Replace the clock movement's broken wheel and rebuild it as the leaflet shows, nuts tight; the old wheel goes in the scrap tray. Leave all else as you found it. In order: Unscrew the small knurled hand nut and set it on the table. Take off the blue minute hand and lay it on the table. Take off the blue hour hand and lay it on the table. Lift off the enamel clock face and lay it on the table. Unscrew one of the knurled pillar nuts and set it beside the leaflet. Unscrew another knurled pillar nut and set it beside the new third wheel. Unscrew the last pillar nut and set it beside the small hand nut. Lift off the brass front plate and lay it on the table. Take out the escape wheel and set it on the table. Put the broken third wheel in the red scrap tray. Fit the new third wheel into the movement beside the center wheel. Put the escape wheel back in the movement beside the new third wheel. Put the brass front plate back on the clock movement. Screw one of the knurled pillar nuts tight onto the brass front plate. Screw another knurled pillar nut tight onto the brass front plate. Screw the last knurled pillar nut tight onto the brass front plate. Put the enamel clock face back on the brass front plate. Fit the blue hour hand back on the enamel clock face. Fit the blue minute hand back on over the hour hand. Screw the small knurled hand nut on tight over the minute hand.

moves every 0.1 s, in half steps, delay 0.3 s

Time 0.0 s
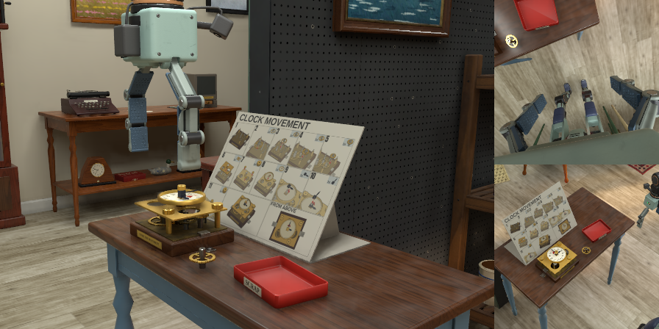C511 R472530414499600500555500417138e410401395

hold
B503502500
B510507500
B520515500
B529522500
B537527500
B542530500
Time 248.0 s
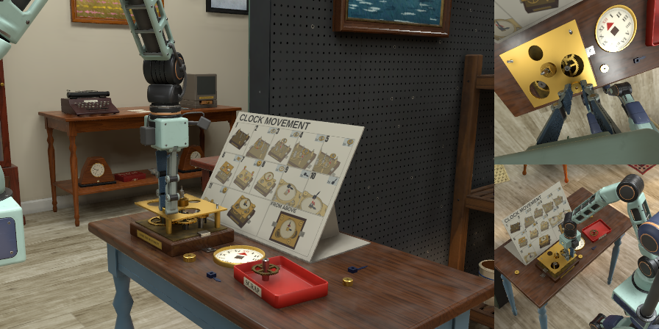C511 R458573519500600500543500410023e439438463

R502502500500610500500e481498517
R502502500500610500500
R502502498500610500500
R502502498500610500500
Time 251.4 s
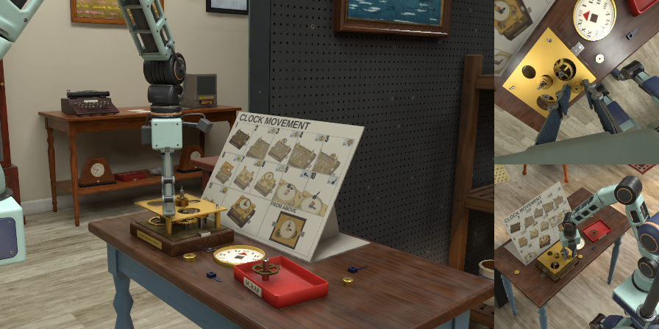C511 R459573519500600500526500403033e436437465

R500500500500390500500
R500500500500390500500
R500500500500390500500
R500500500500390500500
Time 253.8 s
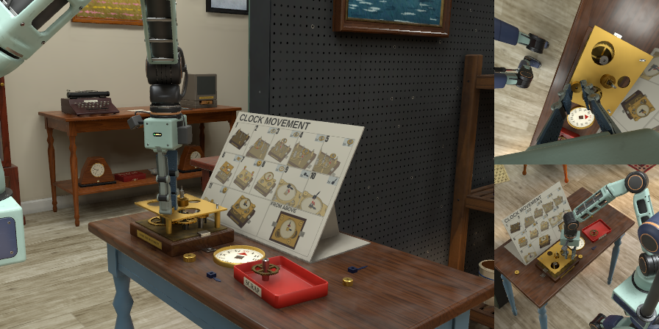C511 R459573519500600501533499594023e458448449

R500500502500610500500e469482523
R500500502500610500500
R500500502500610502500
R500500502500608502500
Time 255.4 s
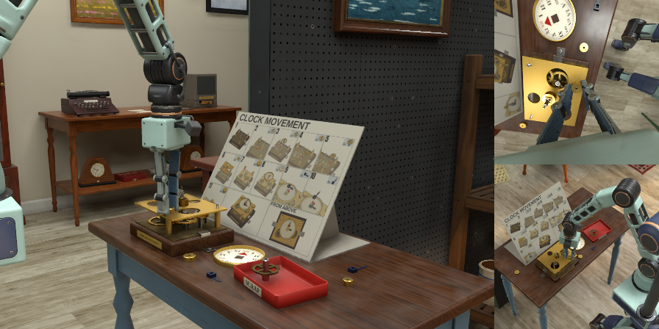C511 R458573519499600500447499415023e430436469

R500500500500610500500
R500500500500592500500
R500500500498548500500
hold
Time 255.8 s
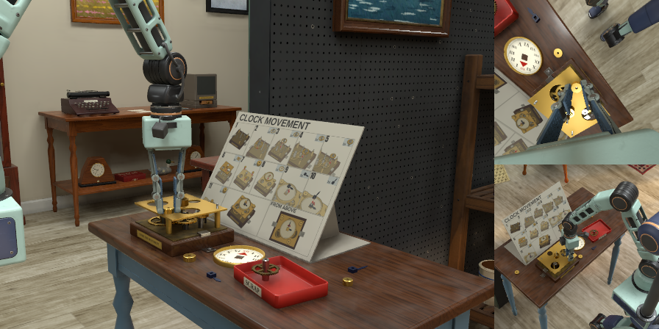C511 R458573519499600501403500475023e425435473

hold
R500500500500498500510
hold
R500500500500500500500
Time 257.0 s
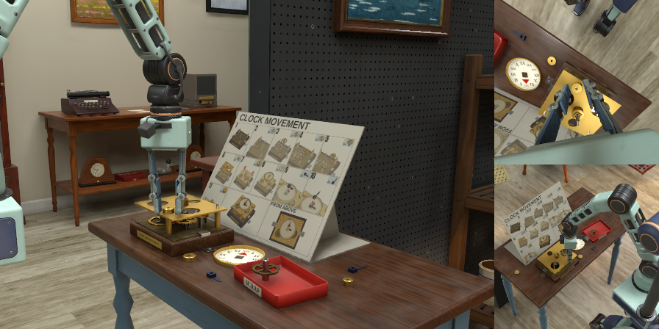C511 R459573519500600500400500497033e424436474

R500500500500388500500
R500500498500390500500
R500500498500390500500e529504477
R500500500500390500500
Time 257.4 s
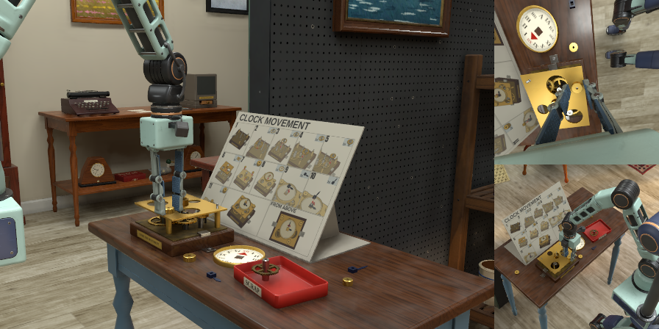C511 R459573519500600500437499423033e430436470

R500500500500390500500
R498500502500392500500
R500502500500390498500e531510479
R500500500500390498500
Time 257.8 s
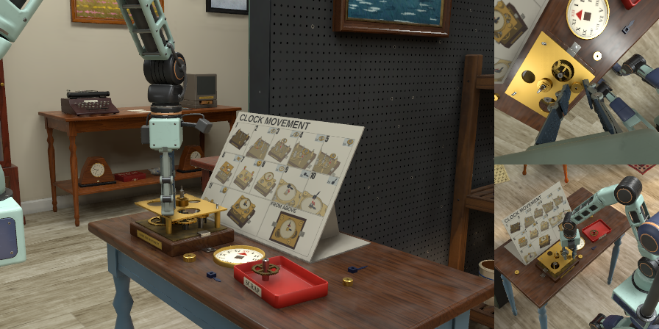C511 R459573519500600499516500401033e435437465

R500500500500392500500
R500500500500392500500
R502500500500390500500
R500500500500390500500
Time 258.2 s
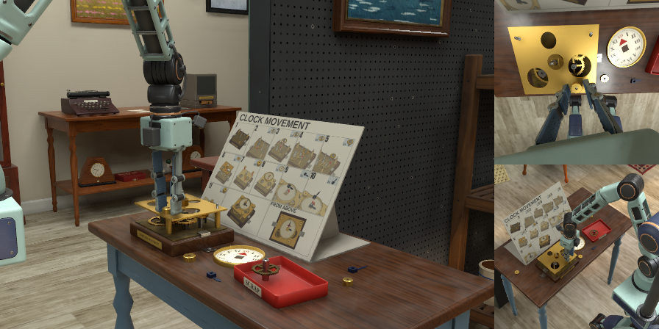C511 R459573519501600500585499447033e442439461

R500500500500390500500e538522473
R500502498500390498500
R500502500500392498500
R498500502500390500500
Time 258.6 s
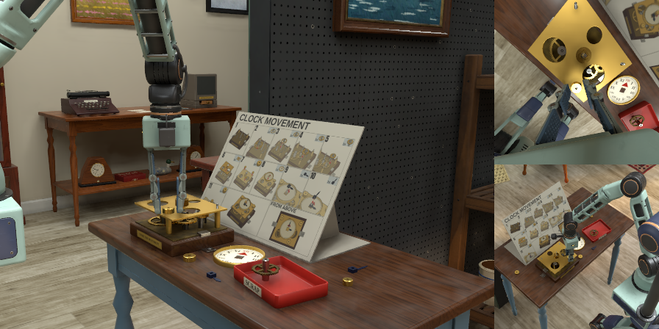C511 R459573519500600500596500527033e448442456

R500500500500388500500e540532473
R502500498500390500500
R500500500500390498500
R500500500500394498486
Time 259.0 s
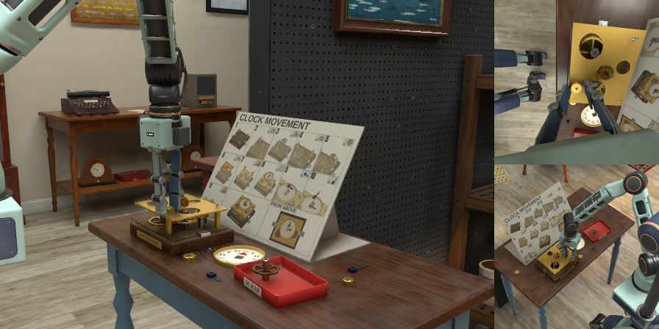C511 R458573519500600500543500590033e456447451

R500500500500430500500
R500500500500472500500
hold
R500500500500502500500
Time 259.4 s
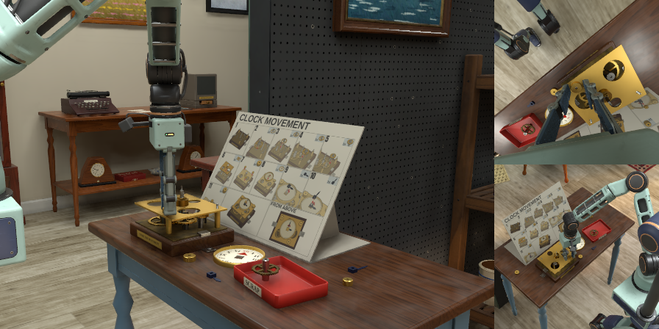C511 R459573519500600500463500593033e464454446

R500500500500538500500e495494505
R500500500500584502500
R500500500500606502500
R498500500500608500500
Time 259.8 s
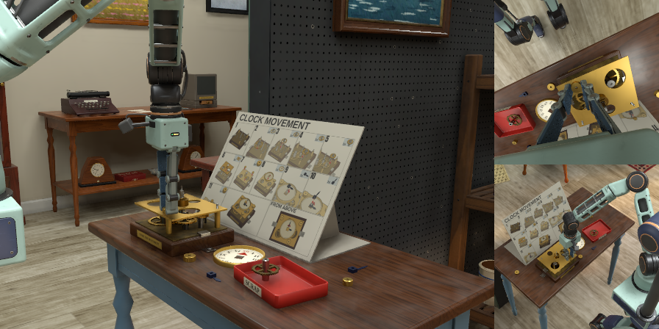C511 R459573519500600500451500587023e465455445

R498500500500610500500
R500502500500612500500
R500502500500610500500e469478523
R500502502500608502500
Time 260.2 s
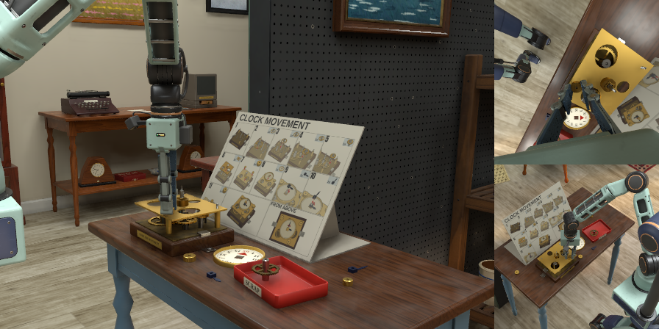C511 R459573519500600501521500598023e459449449

R500502502500610502500
R500502502500612502500
R500500502500610500500
R500500502500608500500
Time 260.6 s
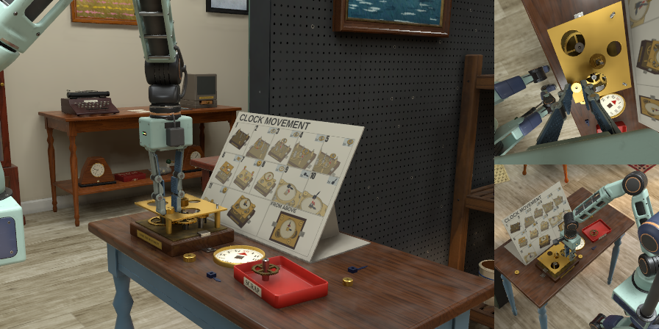C511 R459573519500600500587500549023e451443454

R500500502500612500500
R500500502500610502500e475492520
R502500502500610502500
R502500502500610500500
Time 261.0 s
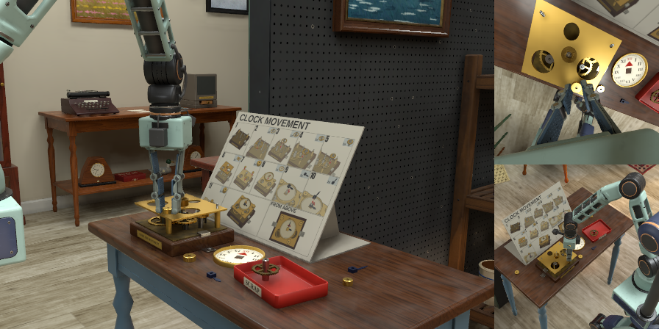C511 R458573519500600500594500466023e443439460

R502502502500610500500
R502502502500608500500
R502502502500608500500e476496516
R502502500500612500500
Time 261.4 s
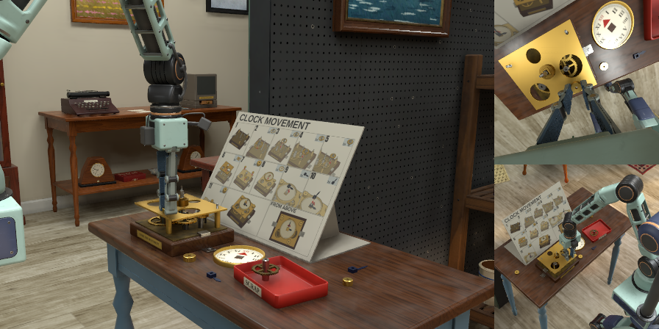C511 R458573519500600500537500407023e437437465

R502502500500610500500
R502502500500610500500
R502502500500610500500
R502502500500612500500
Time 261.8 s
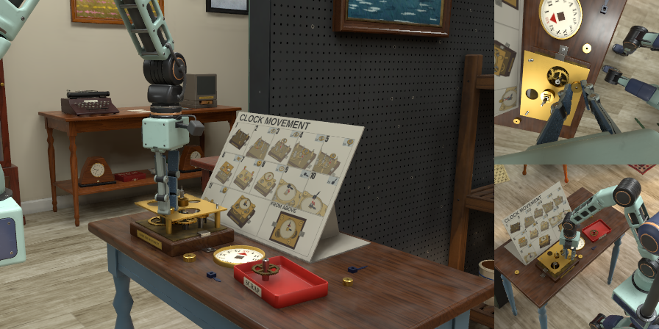C511 R458573519499600500465500406023e431436468

R502502500500610500500e479500518
R502502500500606500500
R500502500500570500500
R500502500500528500500
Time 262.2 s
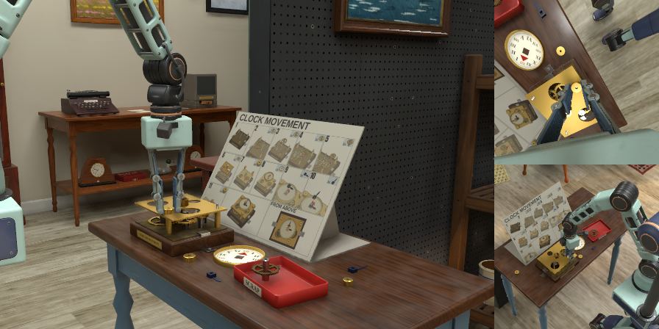C511 R458573519499600500403500475023e425436473

hold
hold
R500502500500500500510
hold
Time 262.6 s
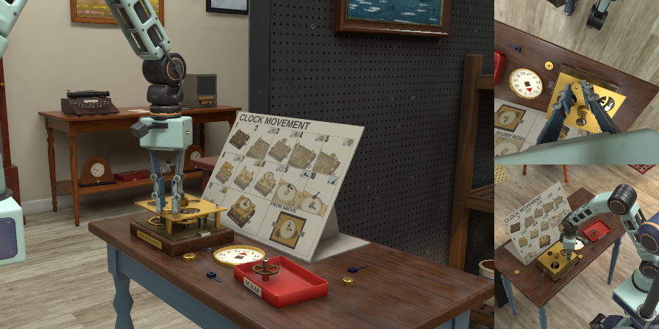C511 R459573519500600501404500527023e422436475

hold
hold
R500500500498482500500
R500500500498438500500
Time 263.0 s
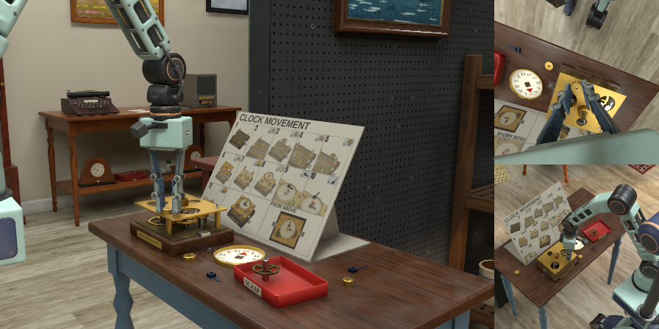C511 R459573519500600501404500528025e422436475

R500500500500404500500
R500498498500392500500
R500500500500390500500
R500500500500392500500e531502477
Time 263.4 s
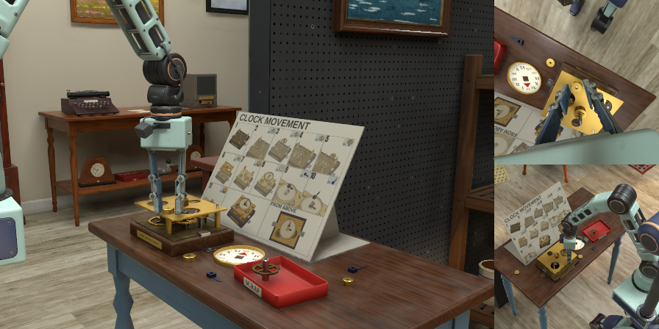C511 R459573519500600500401500515033e423436475

R500500500500390500500
R500500500500392500500
R500500500500390500500
R500500500500390500500
